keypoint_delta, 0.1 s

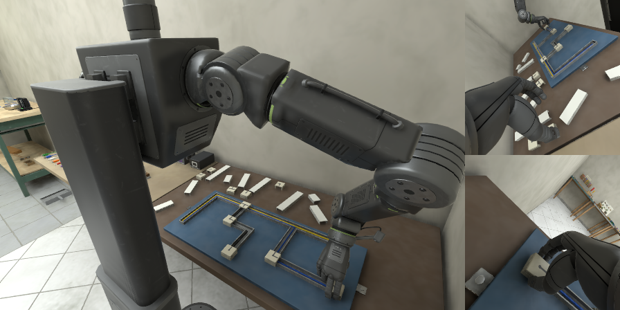R 226 564 402, -2 100 0, -57 -1 -82, 30, tips 14 16 104, 20 59 105, 6 59 104, -9 36 47, -18 36 43. L -249 442 984, 0 100 0, -85 1 53, 50, tips 13 -8 105, 20 -71 105, 5 -70 105, -9 -34 56, -18 -33 50. Base. Camera 580, -2 42 91, 100 5 0

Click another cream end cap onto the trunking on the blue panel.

R500503500496500497501500505t500499500i500501500m500501500r500500500l500500500 L502499500495500502503501497t500499499i500500500m500499500r500500500l501500499 B500500500
